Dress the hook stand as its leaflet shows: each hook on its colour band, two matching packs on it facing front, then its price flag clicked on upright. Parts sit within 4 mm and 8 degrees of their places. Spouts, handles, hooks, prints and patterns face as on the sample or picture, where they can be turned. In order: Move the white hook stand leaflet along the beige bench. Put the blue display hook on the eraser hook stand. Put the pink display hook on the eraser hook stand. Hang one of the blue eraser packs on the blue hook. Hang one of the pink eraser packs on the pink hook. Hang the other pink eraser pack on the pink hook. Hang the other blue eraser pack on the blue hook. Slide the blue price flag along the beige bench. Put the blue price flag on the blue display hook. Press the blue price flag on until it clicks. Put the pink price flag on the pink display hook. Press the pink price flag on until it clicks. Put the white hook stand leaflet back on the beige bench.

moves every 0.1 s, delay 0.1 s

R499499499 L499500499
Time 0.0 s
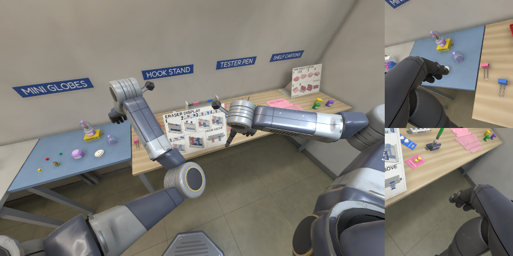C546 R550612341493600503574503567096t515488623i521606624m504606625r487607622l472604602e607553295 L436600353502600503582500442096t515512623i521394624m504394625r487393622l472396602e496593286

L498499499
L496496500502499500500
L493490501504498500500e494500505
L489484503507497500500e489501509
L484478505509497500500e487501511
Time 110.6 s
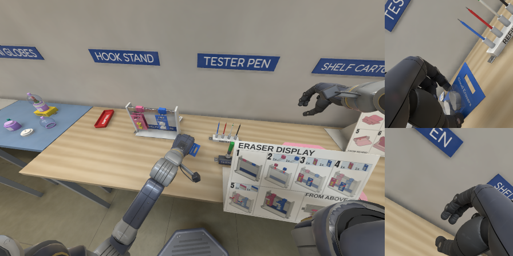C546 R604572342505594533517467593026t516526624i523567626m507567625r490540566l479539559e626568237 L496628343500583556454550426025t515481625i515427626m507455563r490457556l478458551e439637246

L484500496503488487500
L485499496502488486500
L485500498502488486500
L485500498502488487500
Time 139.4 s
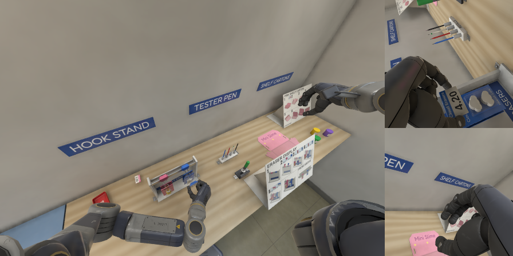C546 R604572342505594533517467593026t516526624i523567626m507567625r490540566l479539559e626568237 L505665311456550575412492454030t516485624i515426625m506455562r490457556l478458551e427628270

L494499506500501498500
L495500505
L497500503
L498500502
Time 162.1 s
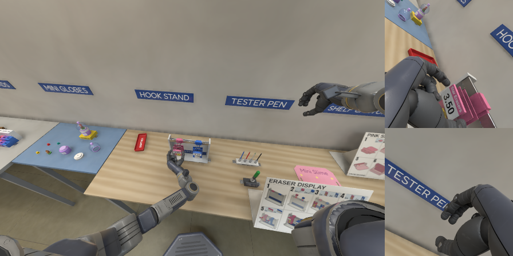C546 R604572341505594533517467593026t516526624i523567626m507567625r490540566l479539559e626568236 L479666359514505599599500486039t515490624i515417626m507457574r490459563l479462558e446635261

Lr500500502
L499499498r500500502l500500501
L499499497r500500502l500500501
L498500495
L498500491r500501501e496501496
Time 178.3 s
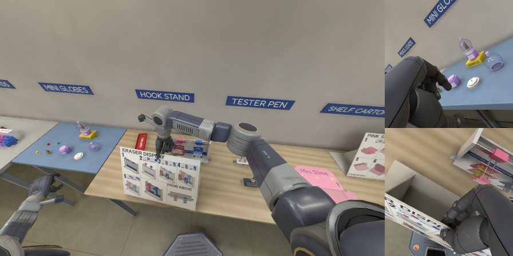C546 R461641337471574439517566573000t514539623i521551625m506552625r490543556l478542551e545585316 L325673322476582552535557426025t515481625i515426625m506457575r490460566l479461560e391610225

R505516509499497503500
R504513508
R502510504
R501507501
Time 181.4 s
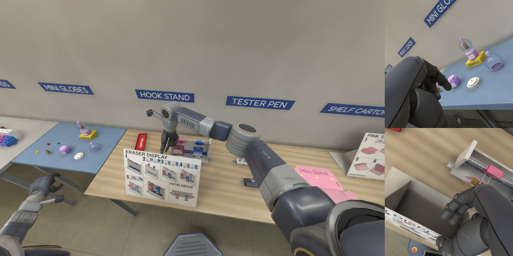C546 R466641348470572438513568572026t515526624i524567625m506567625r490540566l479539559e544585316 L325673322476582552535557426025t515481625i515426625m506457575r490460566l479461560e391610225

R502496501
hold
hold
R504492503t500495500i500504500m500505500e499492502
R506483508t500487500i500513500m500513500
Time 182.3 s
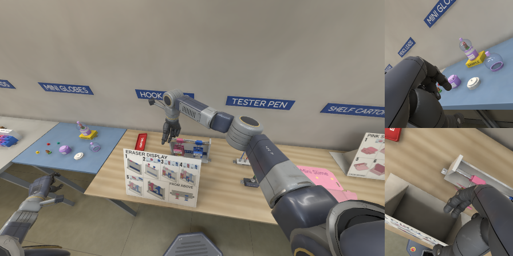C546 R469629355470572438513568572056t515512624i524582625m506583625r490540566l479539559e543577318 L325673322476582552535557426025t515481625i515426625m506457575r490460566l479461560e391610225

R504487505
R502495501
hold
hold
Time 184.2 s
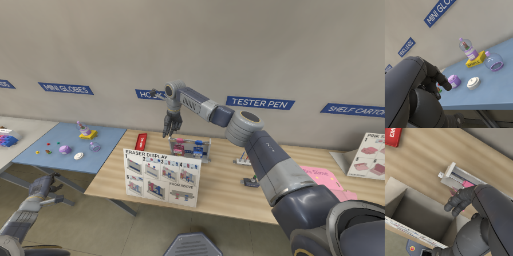C546 R471623358470572438513568572059t515510624i524584625m506584625r490540566l479539559e542573318 L325673322476582552535557426025t515481625i515426625m506457575r490460566l479461560e391610225

done
